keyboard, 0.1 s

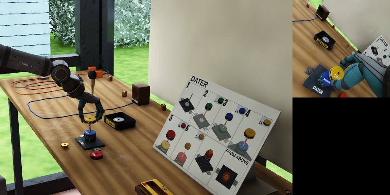R -181 561 1369, 0 100 0, 93 0 38, 36, tips 12 13 104, 20 62 105, 5 62 105. Base. Camera 1459, 1 33 94, 100 -4 0

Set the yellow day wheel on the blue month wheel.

> f2 x15
